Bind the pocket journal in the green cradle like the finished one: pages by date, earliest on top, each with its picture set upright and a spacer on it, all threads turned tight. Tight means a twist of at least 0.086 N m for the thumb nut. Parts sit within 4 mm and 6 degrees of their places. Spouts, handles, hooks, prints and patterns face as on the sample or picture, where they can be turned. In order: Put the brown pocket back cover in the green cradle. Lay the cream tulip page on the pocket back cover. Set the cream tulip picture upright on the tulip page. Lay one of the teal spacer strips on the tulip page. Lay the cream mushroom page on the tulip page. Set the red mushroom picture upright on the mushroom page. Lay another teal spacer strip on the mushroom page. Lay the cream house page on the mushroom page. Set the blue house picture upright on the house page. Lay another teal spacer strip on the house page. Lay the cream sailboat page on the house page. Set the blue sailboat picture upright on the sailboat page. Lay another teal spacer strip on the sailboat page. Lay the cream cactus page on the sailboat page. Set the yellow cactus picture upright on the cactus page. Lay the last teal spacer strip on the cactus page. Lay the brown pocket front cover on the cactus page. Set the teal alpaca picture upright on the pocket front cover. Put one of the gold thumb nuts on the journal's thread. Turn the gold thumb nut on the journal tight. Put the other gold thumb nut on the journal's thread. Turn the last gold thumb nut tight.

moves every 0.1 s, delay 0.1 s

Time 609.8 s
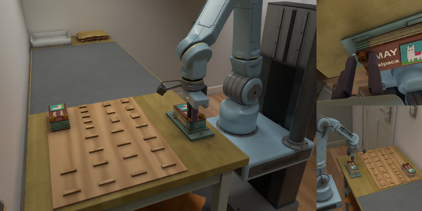C527 R524604432500600500471500596023e568500476

hold
hold
hold
hold
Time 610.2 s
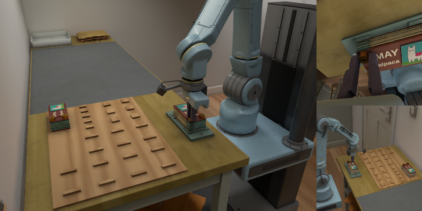C527 R524604432500600500471500596016e568500476

hold
R500500501500508500500
R501500501500517500500
R502500501500527500500
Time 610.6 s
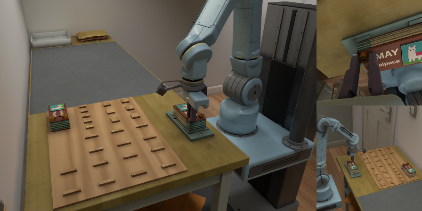C527 R524604432500600500475500597015e568500476

R502500501500536500500
R503500500500542500500
R503500500500546500500
R503500499500548500500
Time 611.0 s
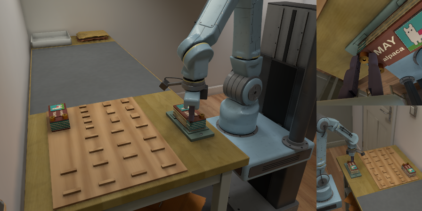C527 R525604432500600500533500594015e569500477

R502501499500547500500
R502501498500548500500
R502500498500548500500
R501500498500544500500
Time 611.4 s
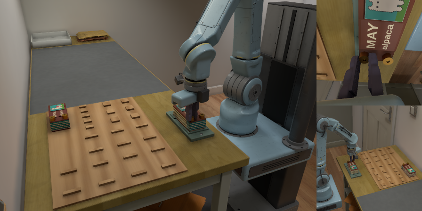C527 R526604431500600500582500557015e569500476

R500500499500533500500
R500500500500523500500
R500500500500517500500
R500501500500516500500
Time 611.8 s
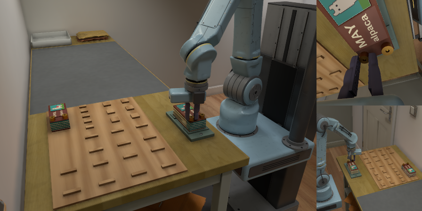C527 R526604430500600500600500510015e569500476

R500501500500516500500
R500500500500516500500
R500500500500521499500
R499500499500534499500
